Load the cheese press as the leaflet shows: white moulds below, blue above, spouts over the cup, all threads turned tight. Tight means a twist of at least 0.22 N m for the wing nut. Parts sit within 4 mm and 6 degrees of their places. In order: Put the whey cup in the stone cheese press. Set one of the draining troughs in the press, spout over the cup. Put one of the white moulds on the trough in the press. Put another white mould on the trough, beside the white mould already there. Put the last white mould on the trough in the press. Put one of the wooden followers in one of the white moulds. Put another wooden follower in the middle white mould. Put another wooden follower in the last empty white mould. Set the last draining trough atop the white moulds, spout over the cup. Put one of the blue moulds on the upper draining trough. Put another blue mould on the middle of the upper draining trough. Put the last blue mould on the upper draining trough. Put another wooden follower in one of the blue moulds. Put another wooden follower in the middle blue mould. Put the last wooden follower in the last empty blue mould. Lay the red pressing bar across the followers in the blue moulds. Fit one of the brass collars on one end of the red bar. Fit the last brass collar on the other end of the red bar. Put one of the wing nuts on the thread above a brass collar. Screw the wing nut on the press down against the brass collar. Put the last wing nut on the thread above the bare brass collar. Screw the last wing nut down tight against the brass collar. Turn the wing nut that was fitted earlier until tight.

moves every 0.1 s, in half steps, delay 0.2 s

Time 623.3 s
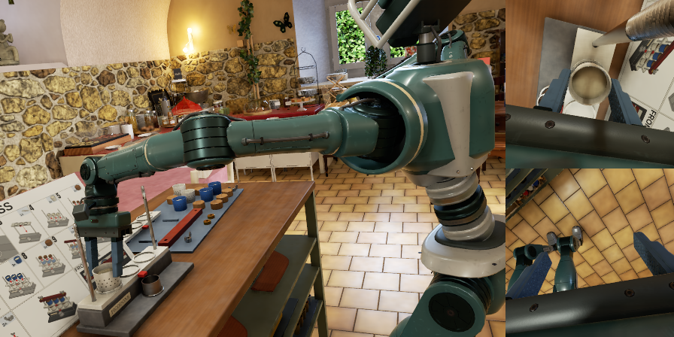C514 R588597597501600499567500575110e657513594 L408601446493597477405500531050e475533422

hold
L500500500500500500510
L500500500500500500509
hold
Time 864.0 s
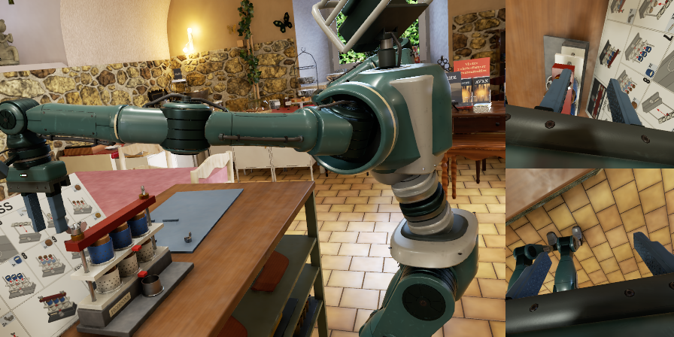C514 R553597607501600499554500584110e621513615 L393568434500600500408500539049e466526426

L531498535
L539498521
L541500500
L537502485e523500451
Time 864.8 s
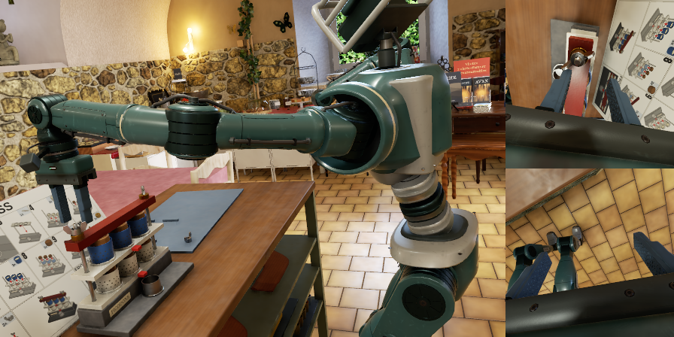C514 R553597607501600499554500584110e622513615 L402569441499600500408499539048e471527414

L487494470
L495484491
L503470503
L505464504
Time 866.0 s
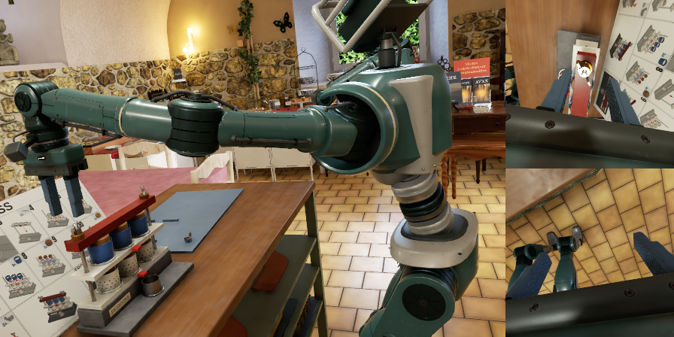C514 R553597607501600499554500584110e621513615 L402562434500600500408500539047e472525413

L536500595500496500500
L537500603
L539500603501496498500e490486528
L539500603e487486536
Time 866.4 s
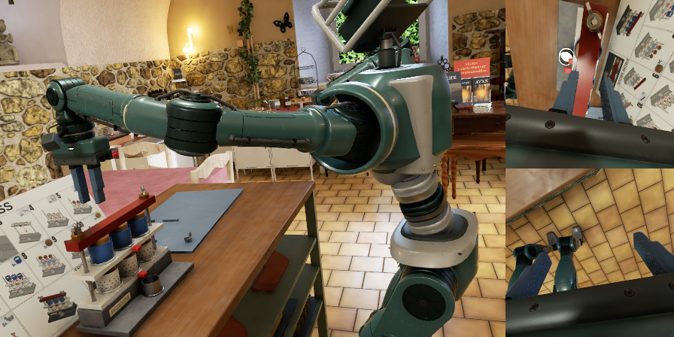C514 R553597607501600499554500584110e621513615 L409562453499600499407500536030e471525415

L539502603503496499500e489486537
L537508603502496501500
L538518601500496500500
L537532598500496500500
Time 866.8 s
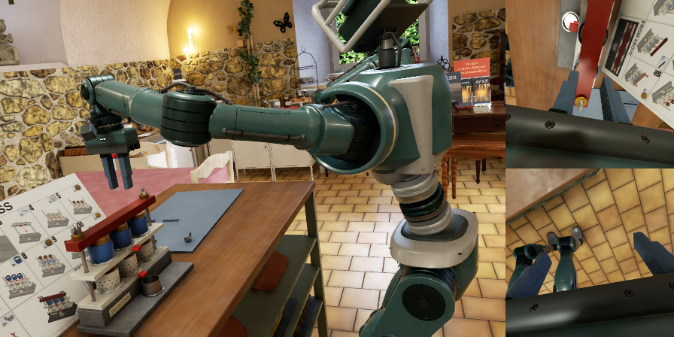C514 R553597607501600499554500584110e621513615 L417562475500600500406500534030e469522422

L533548590501496498500
L529562584503494499500
L528574577502494501500
L526580572500494500500
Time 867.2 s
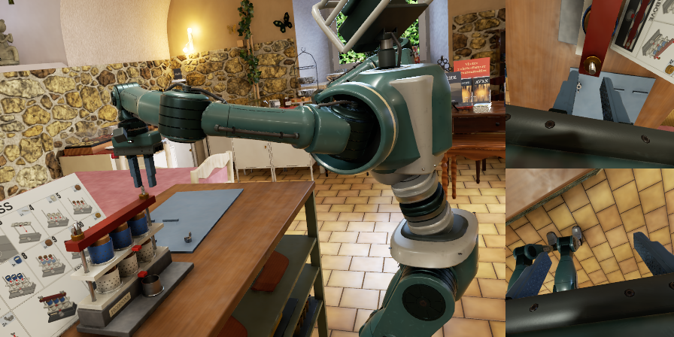C514 R553597607501600499554500584110e621513615 L424570495500600500405500531030e465522432

L525582569500496500500e489524547
L524582567502496501500e490524550
L524582567502496501500e493526553
L524582567500494500500
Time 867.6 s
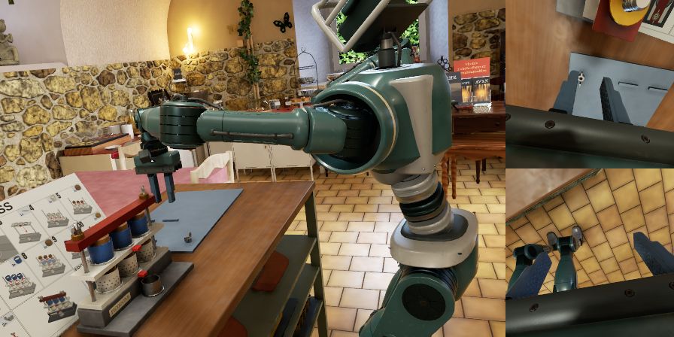C514 R553597607501600499554500584110e621513615 L429585508500600500404500528030e463527442

L521570559
L519562552502496501500
L513544536
L508528521
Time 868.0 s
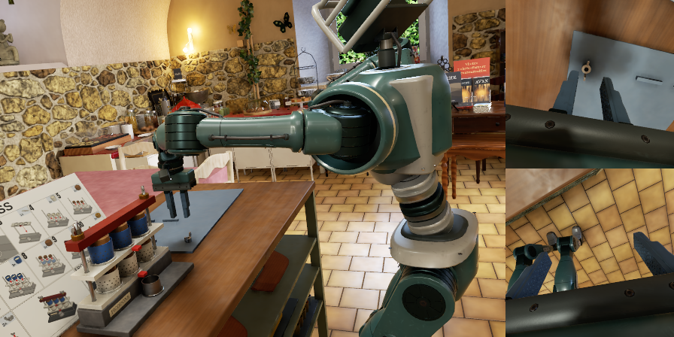C514 R553597607501600499554500584110e622513615 L434601522500600499403500524030e461533454

L504512510
hold
hold
hold
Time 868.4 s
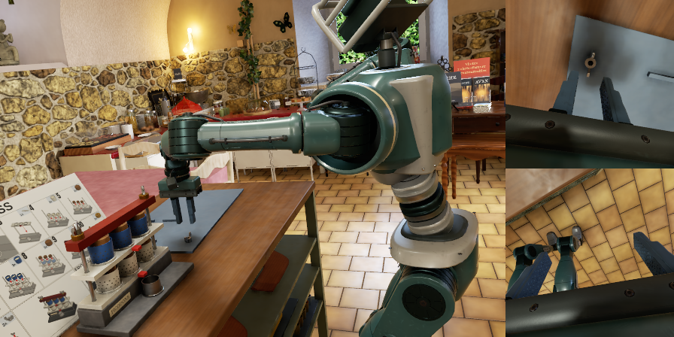C514 R553597607501600499554500584110e622513615 L436608527499600500403499523030e461537459

L498516495
L498534490501498498500
L498548490
L498546495
L499540497
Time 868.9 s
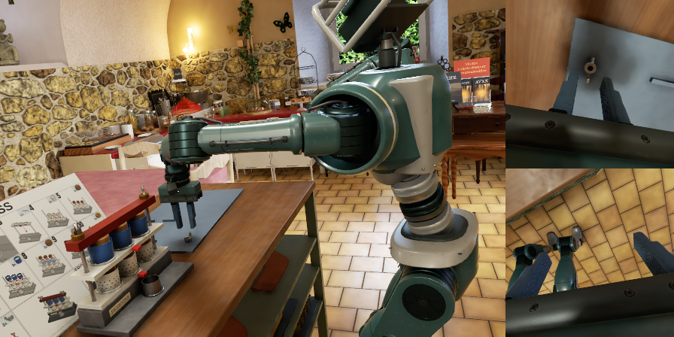C514 R553597607501600499554500584110e622513615 L436611526500600500403500523030e461538458

L501532498
L500522500
L500514500
hold
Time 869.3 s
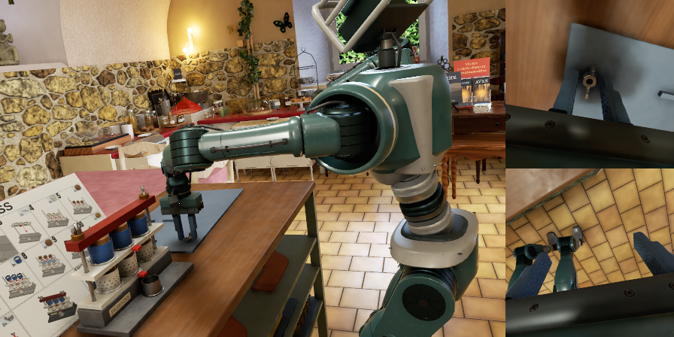C514 R553597607501600499554500584110e622513615 L435620526500600500403500522030e461543459

hold
hold
L499500502500500500479
hold
L500500500
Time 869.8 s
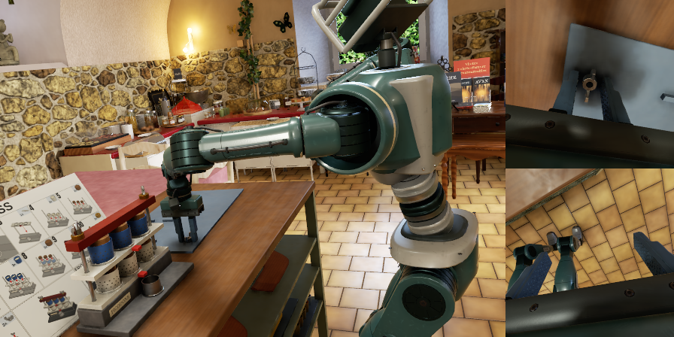C514 R553597607501600499554500584110e622513615 L435622526500600501403500522030e461544459

hold
hold
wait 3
L500478500
L501456498
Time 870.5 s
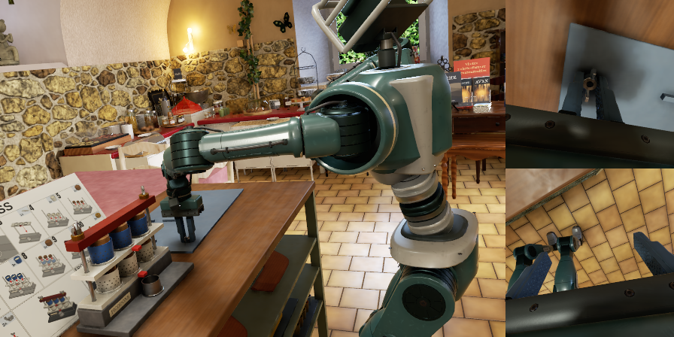C514 R553597607501600499554500584110e622513615 L435622526500600500403500522017e461544459

L499432493500498500500
L495420485498496499500
L490410472498492499500
L487408460500488500500e502452460
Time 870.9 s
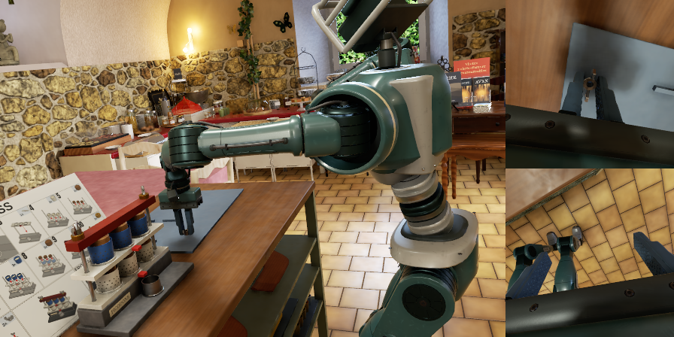C514 R553597607501600499554500584110e622513615 L435614525500600501402500522017e461540457

L486406455500486500500e506448455
L486406455500486500500e507458457
L486406455498488499500e509462465
L485406453498488499500
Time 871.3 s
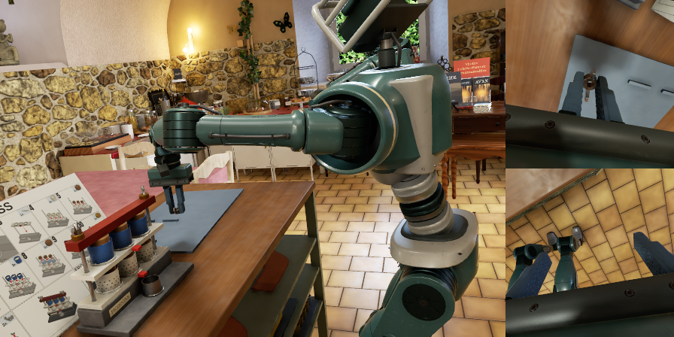C514 R553597607501600499554500584110e621513615 L433594518500600501401500514017e462530449

L484412450498486499500
L480416444500486500500
L477428432500488500500
L475448420500490500500
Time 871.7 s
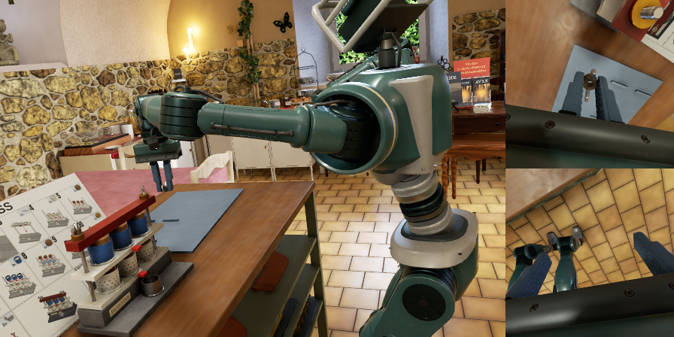C514 R553597607501600499554500584110e622513615 L430575508500600500400500505017e464522441

L473472419500492500500
L476492429500494500500
L483502447
L488504467
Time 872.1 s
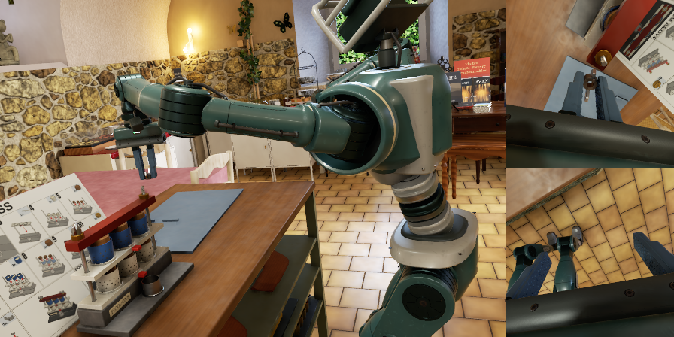C514 R553597607501600499554500584110e622513615 L425563493500600501400500497017e466520431

L494504484
L498502495
hold
hold
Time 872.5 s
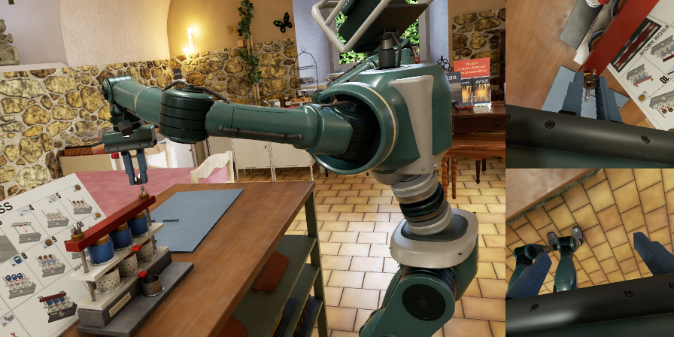C514 R553597607501600499554500584110e622513615 L422564485500600501400500496017e467522426

L501500503
L499502506
L500504511
L499504513
L501504513
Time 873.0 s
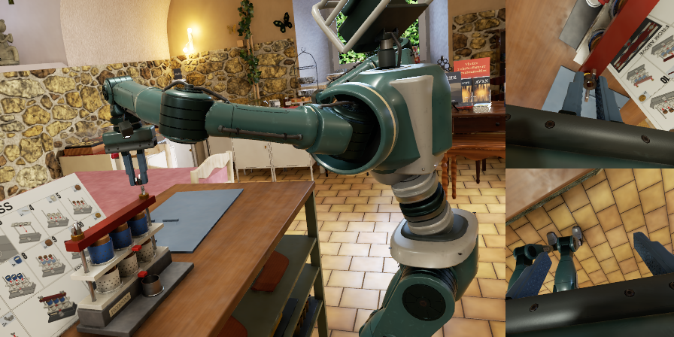C514 R553597607501600499554500584110e622513615 L422564485500600500400500496017e467522426

L499502513
L499502513
L500504511
L501504509
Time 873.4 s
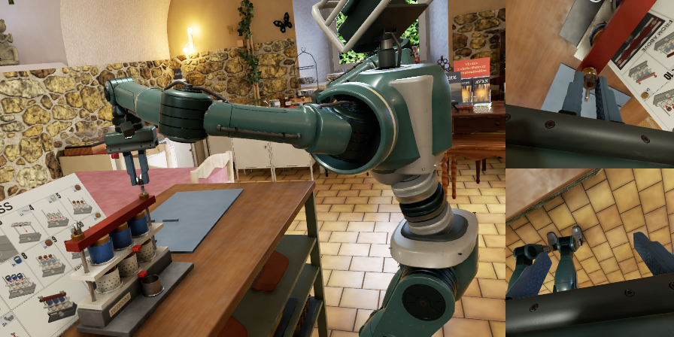C514 R553597607501600499554500584110e622513615 L422565488500600500400500496017e467522428

L500504504
L500504500
L501504498
L500504500
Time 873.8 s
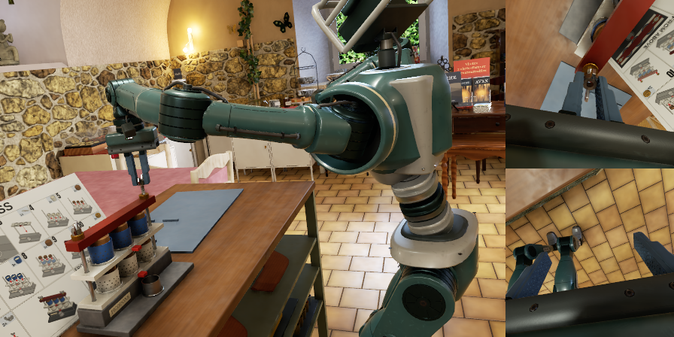C514 R553597607501600499554500584110e622513615 L422566489500600501400500496017e466522430

L500504500
L500506500
L500510500
L500512500e500496500
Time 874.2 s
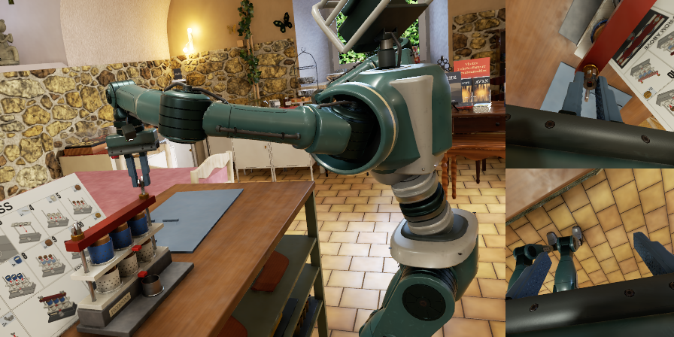C514 R553597607501600499554500584110e622513615 L422567489500600501400500496017e466522429

L500512500
L500510500
L500512500
L500510500
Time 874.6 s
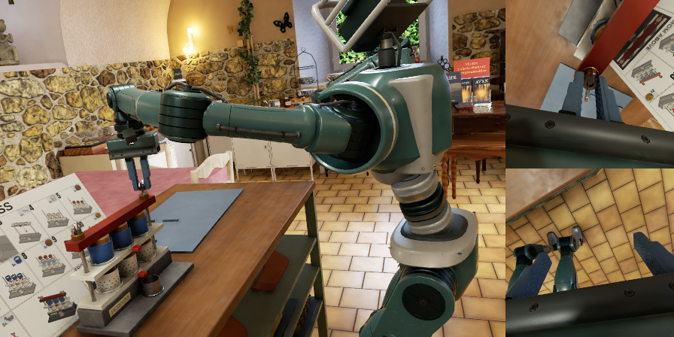C514 R553597607501600499554500584110e621513615 L422569489500600501400500496017e466522429

L500506500
hold
hold
L500502500500498500531
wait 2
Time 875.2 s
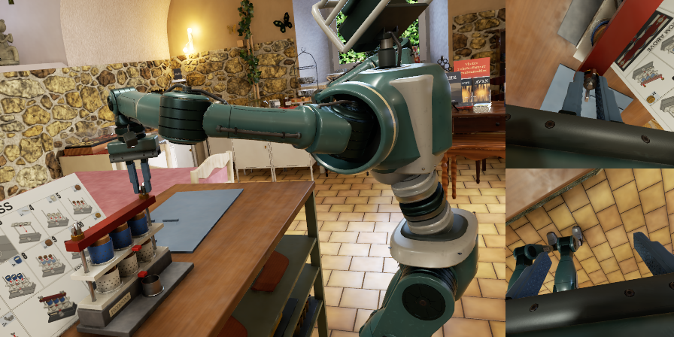C514 R553597607501600499554500584110e621513615 L422571489500600500400500496017e466523429

hold
hold
hold
hold
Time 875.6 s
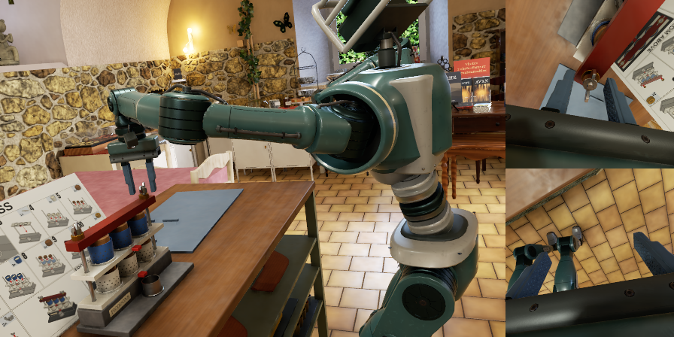C514 R553597607501600499554500584110e621513615 L422571489500600500400500495045e466523429

hold
L488486482
L478474465
L471480461500490500500
L468494469498480499500
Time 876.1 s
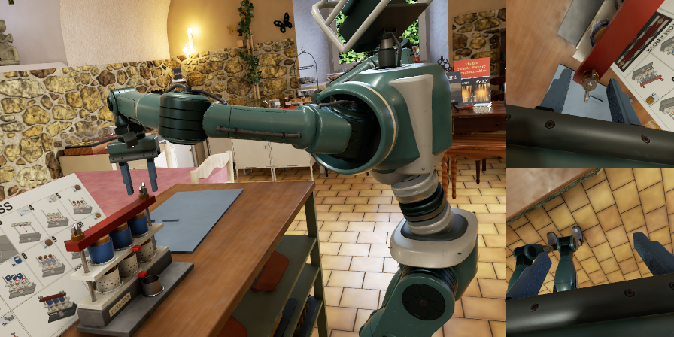C514 R553597607501600499554500584110e621513615 L421570488500600500400500495048e466522428

L465500485498474499500
L462500501500472500500
L466502518499472502500
L475502533499472502500
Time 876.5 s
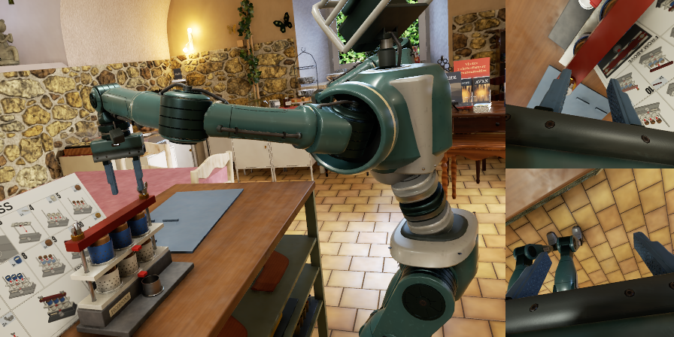C514 R553597607501600499554500584110e621513615 L416567482500600500401500486049e466522429

L492502540500474500500
L506500542502472501500
L521500533502472501500
L533500519500474500500
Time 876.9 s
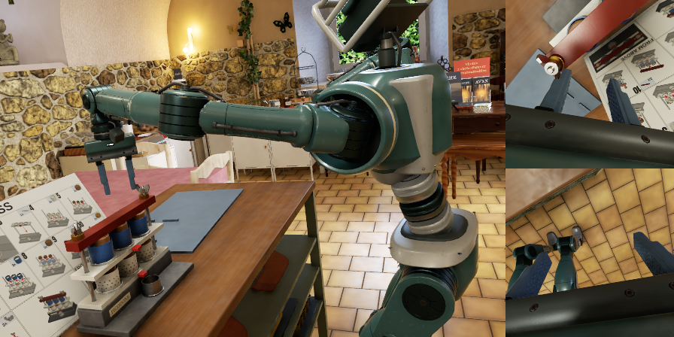C514 R553597607501600499554500584110e621513615 L410568487501600500407500464048e464522437

L541498500500474500500
L546498485500472500500
L542500468500472500500
L534500456500474500500
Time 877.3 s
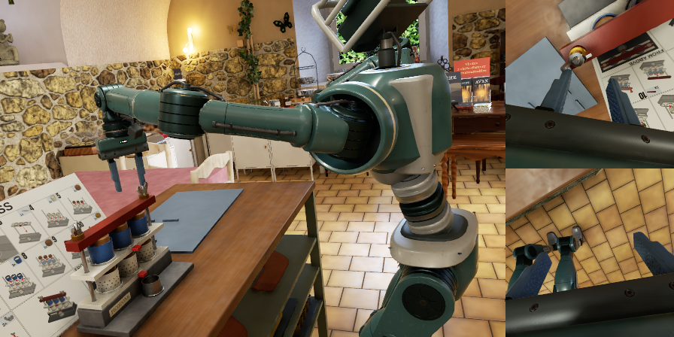C514 R553597607501600499554500584110e621513615 L416568491500600500415500447047e465521435

L519500450501474498500e517500451
L503500451501472498500
L486500461501472498500
L472500473498474499500
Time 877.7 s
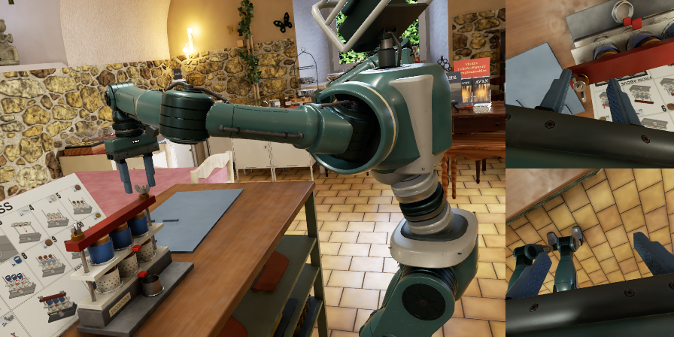C514 R553597607501600499554500584110e622513615 L423568483499600500427500431048e468522424

L461502490498474499500
L458502506500472500500
L465502522500472500500
L475500533499474502500
